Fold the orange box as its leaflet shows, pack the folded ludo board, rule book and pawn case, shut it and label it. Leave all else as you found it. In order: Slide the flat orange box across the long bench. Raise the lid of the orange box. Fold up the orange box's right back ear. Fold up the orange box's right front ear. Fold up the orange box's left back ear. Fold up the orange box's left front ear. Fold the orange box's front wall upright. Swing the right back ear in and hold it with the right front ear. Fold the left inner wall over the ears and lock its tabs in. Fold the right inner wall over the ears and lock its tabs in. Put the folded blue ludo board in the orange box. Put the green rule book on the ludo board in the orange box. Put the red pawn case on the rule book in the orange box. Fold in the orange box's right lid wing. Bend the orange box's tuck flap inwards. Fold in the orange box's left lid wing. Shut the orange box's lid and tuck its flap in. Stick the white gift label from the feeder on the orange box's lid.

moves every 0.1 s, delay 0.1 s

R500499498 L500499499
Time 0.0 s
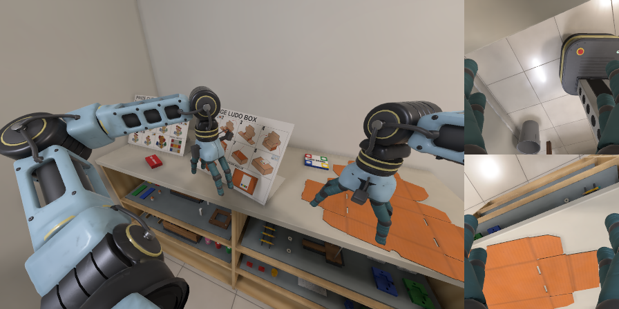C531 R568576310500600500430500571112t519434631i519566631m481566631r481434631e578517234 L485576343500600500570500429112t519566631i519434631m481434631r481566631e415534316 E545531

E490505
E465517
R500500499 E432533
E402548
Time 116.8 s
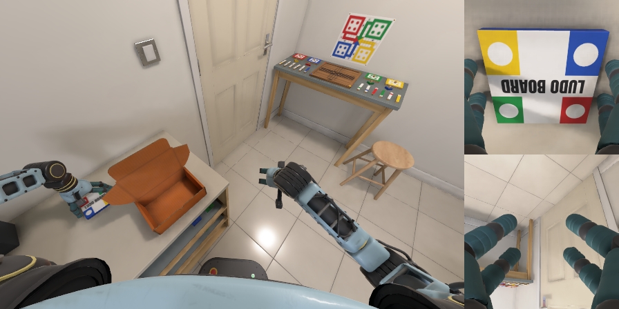C551 R541630326507585552401500512044t519470631i519530631m481530631r481470631e591610250 L358658315500600500432500427112t519566631i519434631m481434631r481566631e375559254 E504552

hold
hold
L501499499t500495500i500505500m500505500r500495500
hold
Lt500495500i500505500m500505500r500495500
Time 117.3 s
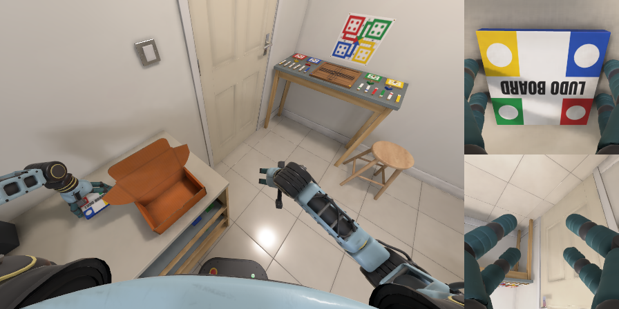C551 R541630326507585552401501512044t519470631i519530631m481530631r481470631e591610250 L358658315500600500432500427108t519562631i519437631m481438631r481562631e375559254 E504552

Lt500496500i500505500m500505500r500496500
Lt500495500i500505500m500505500r500496500
Lt500501500i500502500m500499500r500496500
Lt500497501i500506502m500506502r500494502
Lt500491502i500513503m500514503r500488503
Lt500487502i500520503m500520503r500481503
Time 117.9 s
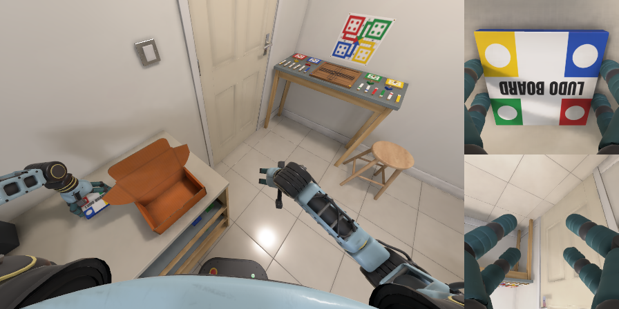C551 R541630326507585552401500512044t519470631i519530631m481530631r481470631e591610250 L358658315500600500432500427100t519558631i519442631m481442632r481558632e375559254 E504552

hold
L501490498
L502475497
L505459494
L510447489
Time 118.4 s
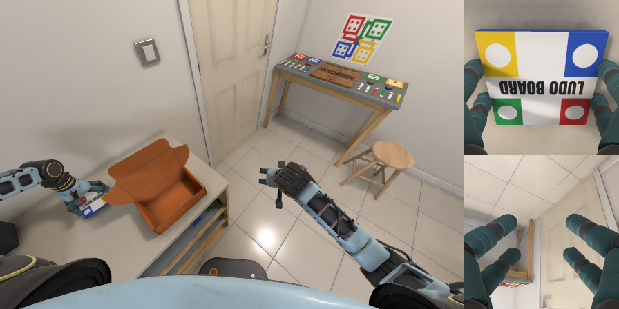C551 R541630326507585552401501512044t519470631i519530631m481530631r481470631e591610249 L359651314500600500432500427100t519558631i519442631m481442632r481558632e375554252 E504552

L514440484
L517437482
L519437482
L521438482e508463470
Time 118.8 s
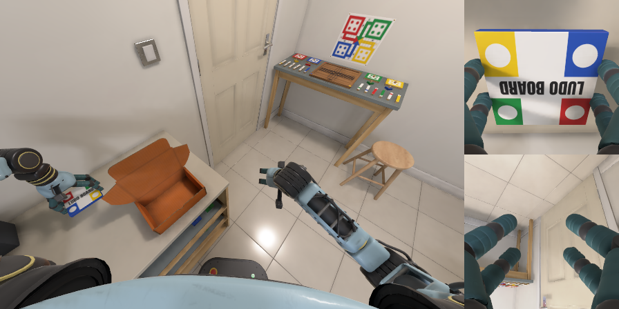C551 R541630326507585552401501512044t519470631i519530631m481530631r481470631e591610250 L364631309499600500432500427100t519558631i519442631m481442632r481558632e375538243 E504552

L523439483500501499500
L526439483
L529440483
L532442484
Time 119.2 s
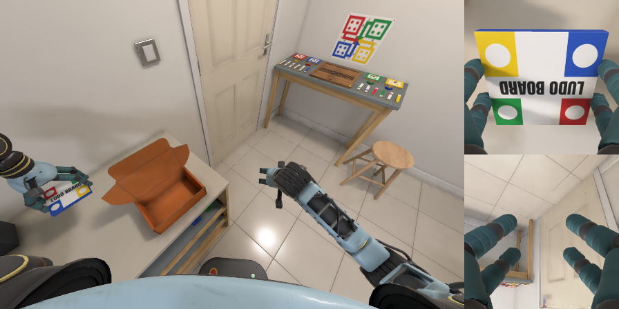C551 R541630326507585552401501512044t519470631i519530631m481530631r481470631e591610250 L372610304499600501431500428100t519558631i519442631m481442632r481558632e379527232 E504552

L536445486
L541448487
L546452489500501499500
L551457490
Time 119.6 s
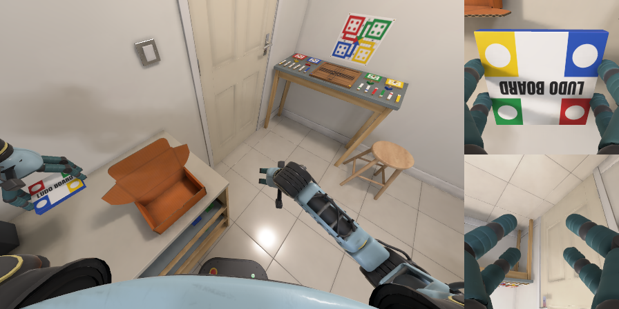C551 R541630326507585552401501512044t519470631i519530631m481530631r481470631e591610250 L385592299499600501431500428100t519558631i519442631m481442632r481558632e384520224 E504552

L556464492
L560471495499501499500
L563480497e497497513
L565490500e494499524
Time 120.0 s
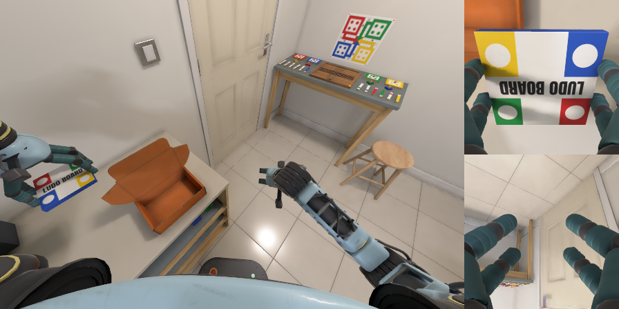C551 R541630326507585552401501512044t519470631i519530631m481530631r481470631e591610250 L404581298499600500430499429100t519558631i519442631m481442632r481558632e384519224 E504552

L565502503e491502535
L564513507500501499500e489506547
L560525510e490509556
L554535513e496506561
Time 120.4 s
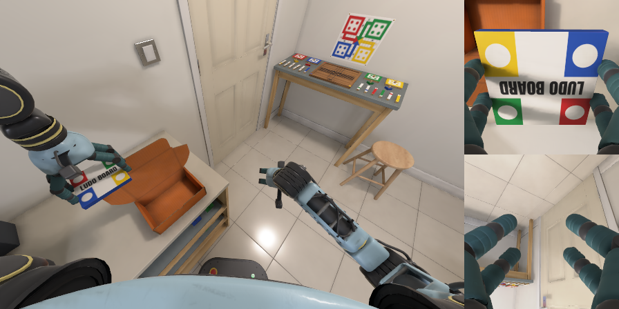C551 R541630326507585552401501512044t519470631i519530631m481530631r481470631e591610250 L426584300498600500429498429100t519558631i519442631m481442632r481558632e381519239 E504552

L546543515e505499561
L538550517e514492559
L531555517
L523559517
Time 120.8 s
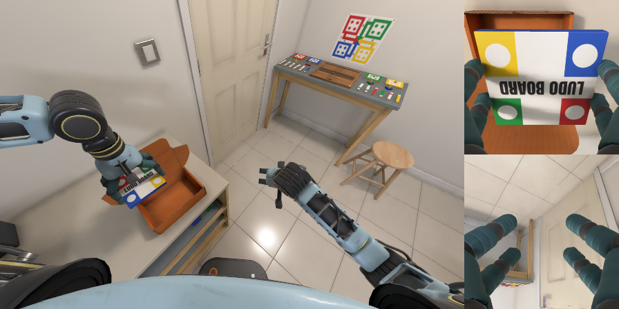C551 R541630326507585552401501512044t519470631i519530631m481530631r481470631e591610250 L439601305498600499429498429100t519558631i519442631m481442632r481558632e386517260 E504552

L516561518501501498500
L509562518
L503563518
L497563518
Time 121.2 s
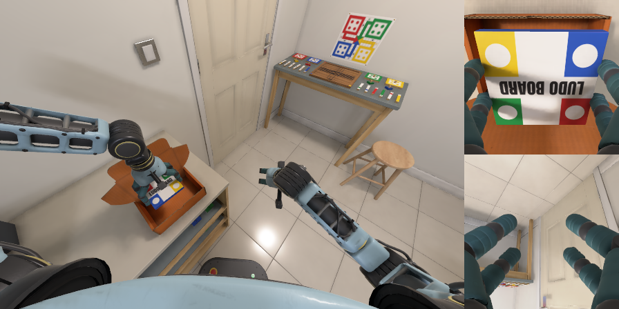C551 R541630326507585552401501512044t519470631i519530631m481530631r481470631e591610250 L443622311499600499429499430100t519558631i519442631m481442632r481558632e394519278 E504552

L495552514
L496531508
L498513503
hold
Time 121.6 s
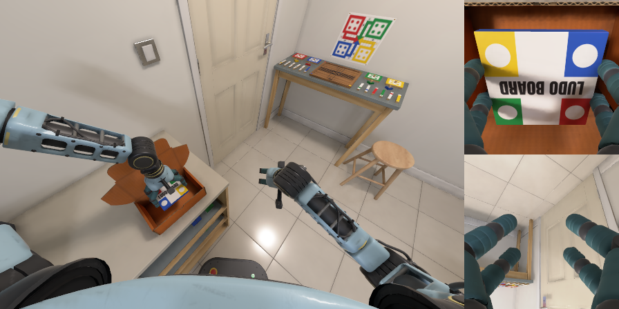C551 R541630325507585552401500512044t519470631i519530631m481530631r481470631e591610249 L442636315500600499429499430100t519558631i519442631m481442632r481558632e397525286 E504552

hold
hold
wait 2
L500499500
hold
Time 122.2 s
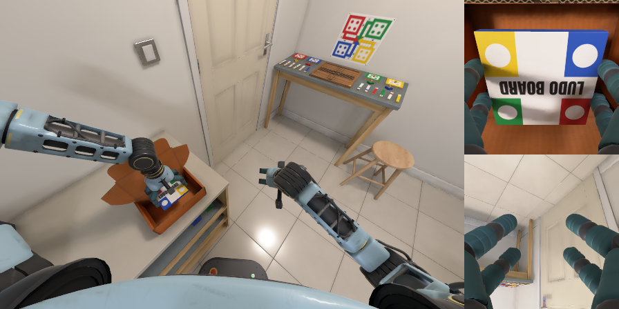C551 R541630326507585552401500512044t519470631i519530631m481530631r481470631e591610250 L442636316500600500429500430100t519558631i519442631m481442632r481558632e397525286 E504552

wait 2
L498517498
L496534496
L496546496
L498547498
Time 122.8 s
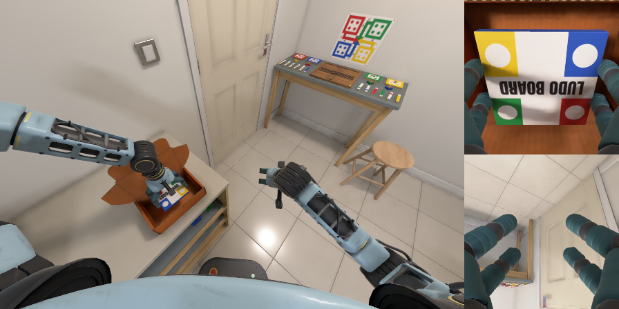C551 R541630326507585552401500512044t519470631i519530631m481530631r481470631e591610250 L441643315500600500429500430100t519558631i519442631m481442632r481558632e399530291 E504552

L499539499e517522521
L500528499e523510520
L500515499e520501514
Le513499508
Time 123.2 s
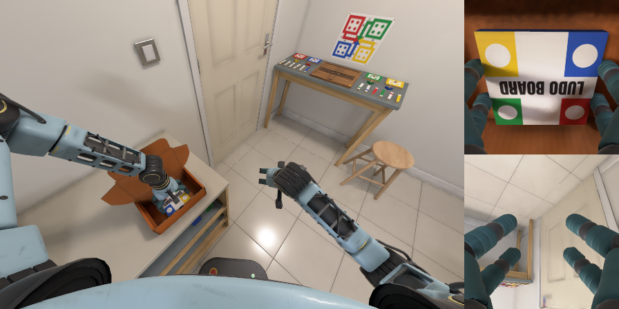C551 R541630326507585552401501512044t519470631i519530631m481530631r481470631e591610249 L440656315500600499429500430100t519558631i519442631m481442632r481558632e406535297 E504552

hold
hold
hold
hold
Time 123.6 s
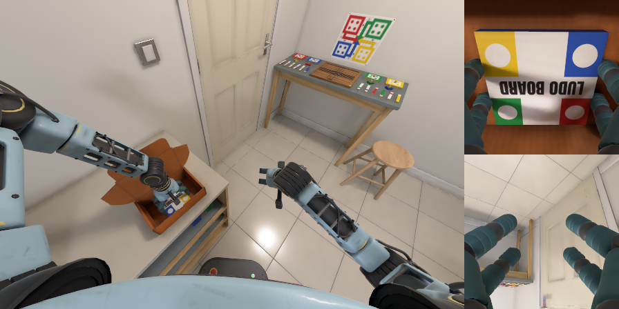C551 R541630326507585552401500512044t519470631i519530631m481530631r481470631e591610249 L440657315500600500429500430100t519558631i519442631m481442632r481558632e407535298 E504552

hold
Lt500494501i500509502m500509502r500491502
L501500498t500499500i500499500m500499500r500499500
Lt500502500i500498500m500498500r500502500
Lt500504500i500496500m500496500r500504500
L500500499t500507500i500495500m500495500r500506500
Lt500506500i500495500m500495500r500505500
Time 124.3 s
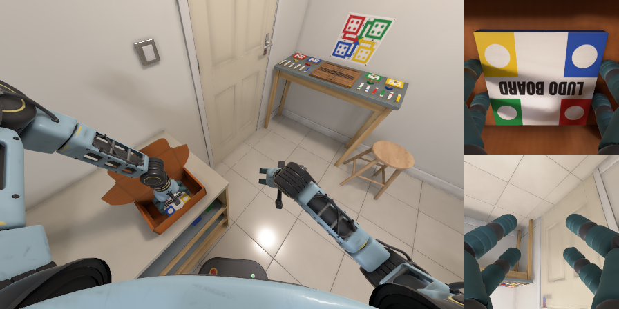C551 R541630326507585552401500512044t519470631i519530631m481530631r481470631e591610250 L440657315500600500429500430107t519561631i519438631m481438631r481561631e407535298 E504552

Li500497500m500497500
hold
L500489499r500501500e493495494
L501471499e475492480
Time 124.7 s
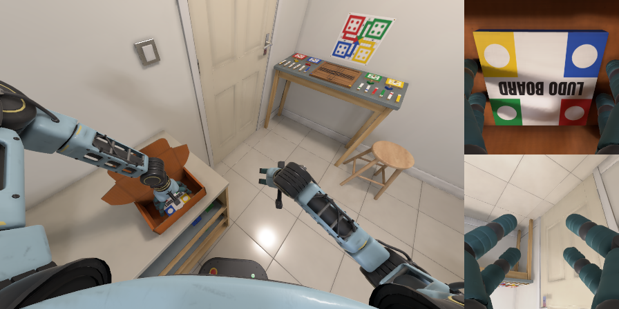C551 R541630326507585552401500512044t519470631i519530631m481530631r481470631e591610249 L440657315500600500429500430112t519566631i519434631m481434631r481566631e407535298 E504552

L501454499e467486470
L501445498e469481466
L501453498
L501471498
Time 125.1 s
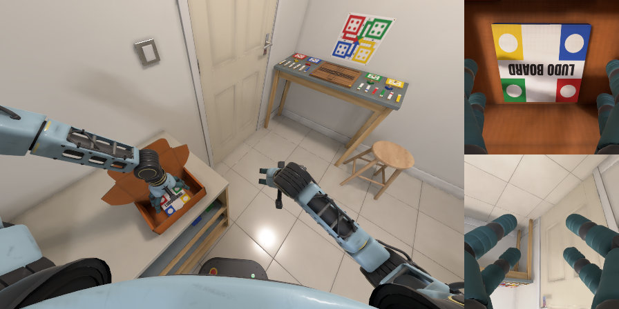C551 R541630326507585552401500512044t519470631i519530631m481530631r481470631e591610250 L440642315500600500429500430112t519566631i519434631m481434631r481566631e396529287 E504552

hold
L501496500
hold
hold
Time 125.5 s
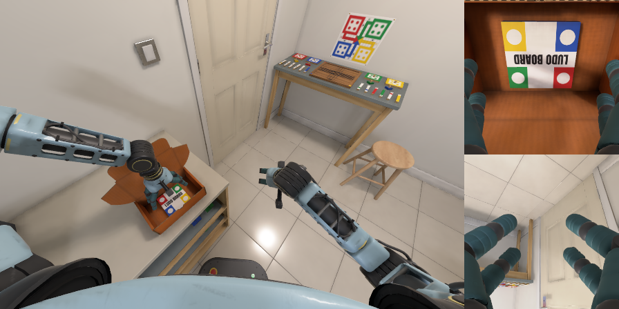C551 R541630326507585552401500512044t519470631i519530631m481530631r481470631e591610250 L440637315500600500429500430112t519566631i519434631m481434631r481566631e395527286 E504552

L497478493500499500500t500494500i500506500m500506500r500494500
L495458486500498500500t500488500i500512500m500512500r500488500
L492443481500497500500t500489500i500512500m500511500
L489440479500497500500t500489499i500511499m500510499r500490499
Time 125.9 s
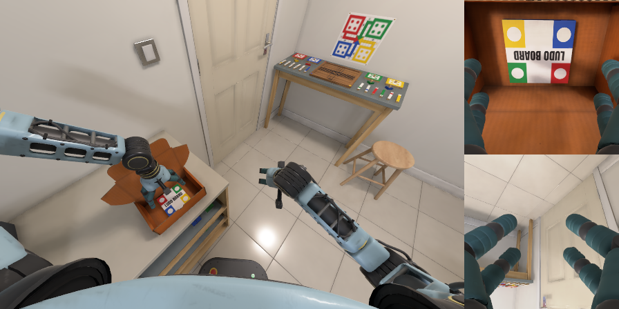C551 R541630325507585552401500512044t519470631i519530631m481530631r481470631e591610249 L439629312500600500430500429099t519557631i519442632m481442632r481558632e390523276 E504552

L485440479500497501500t500498500i500501500m500501500r500500499
L482441478499497501500t500492501i500511501m500511501r500489501e478499442
L478443478499497501500t500496500i500505500m500504500r500495500e484498440
L474445477499496500500i500503500e493491439
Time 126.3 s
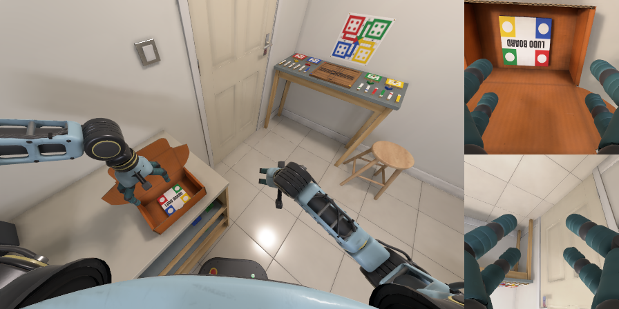C551 R541630326507585552401500512044t519470631i519530631m481530631r481470631e591610250 L434608306500600501433501426082t519549632i519451632m481450632r481550632e381522255 E504552

L468448477499495500500t500497500i500505500m500505500r500494500e502484436
L463451477499494500500t500487500i500520499m500520499r500480499e510481436
L457456478499494500500t500501500i500499500m500500499r500501500e515484438
L452461479499493500500i500494499m500495499
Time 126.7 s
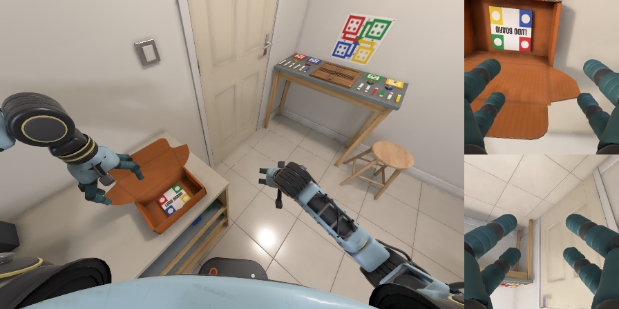C551 R541630326507585552401500512044t519470631i519530631m481530631r481470631e591610250 L422591299500600501437501422062t519540632i519462632m481462632r481538632e383517233 E504552

L446468481499492501500
L442474483499492501500e511503461
L439481485499491501500e506509470
L437487487499491501500e500515478
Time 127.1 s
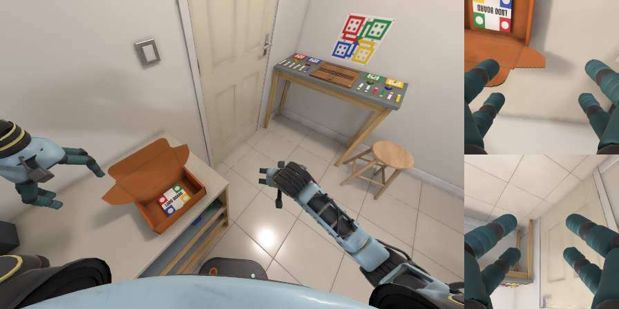C551 R541630326507585552401500512044t519470631i519530631m481530631r481470631e591610250 L404580294501600501444501417078t519547631i519453631m481453631r481547631e387517218 E504552

L436493489499490501500e497516485
L436497491500490501500e496513492
L435500491500490501500
L435501491500489501500
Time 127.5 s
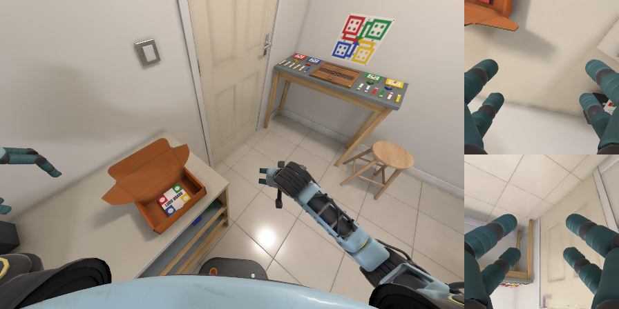C551 R541630326507585552401500512044t519470631i519530631m481530631r481470631e591610250 L382578291501600501453501412078t519548631i519453631m481453631r481548631e387522214 E504552

L435501491499489502500
L435501490499489502500
L436500488499489502500
L440499487500490502500
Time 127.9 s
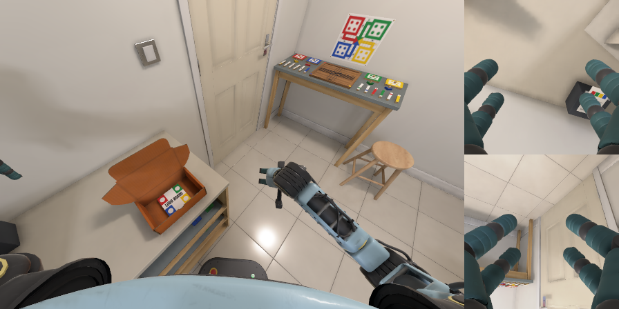C551 R541630326507585552401500512044t519470631i519530631m481530631r481470631e591610250 L359579289501600500465500406078t519548631i519453631m481453631r481548631e385524217 E504552

L458498489500493502500
L478498493
hold
hold
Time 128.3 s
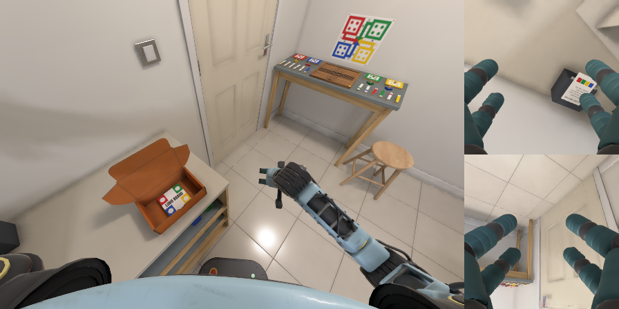C551 R541630326507585552401501512044t519470631i519530631m481530631r481470631e591610250 L346578286500600500472500404078t519548631i519453631m481453631r481548631e384524219 E504552

hold
hold
hold
hold
L501499498
